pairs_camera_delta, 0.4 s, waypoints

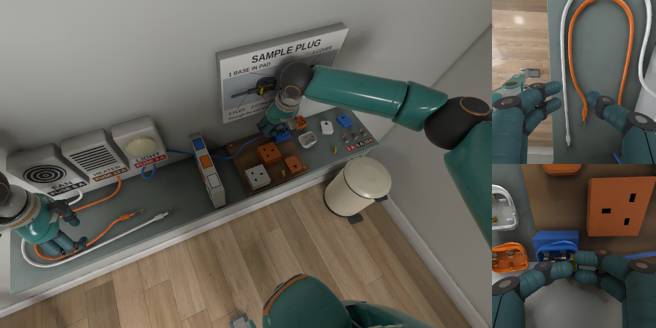R 87 -103 728, -9 33 94, -90 37 -22, 1, tips 0 -10 129, 12 8 131, -12 8 131. L -373 148 520, -5 48 88, -40 -81 42, 30, tips 0 24 146, 12 -23 147, -12 -23 147. Base. Camera 633, 5 -48 -88

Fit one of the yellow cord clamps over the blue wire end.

R: position x=+0 y=-1 z=-2 grip=-1 thumb thumb_x=+0 thumb_y=+3 thumb_z=-1 index index_x=+0 index_y=-3 index_z=-1 middle middle_x=+0 middle_y=-1 middle_z=-2 | L: position x=+0 y=+0 z=+0 grip=+1 thumb thumb_x=+0 thumb_y=+0 thumb_z=+0 index index_x=+0 index_y=+0 index_z=+0 middle middle_x=+0 middle_y=-1 middle_z=+0 | base forward=+0 left=+0 turn_left=+0.0
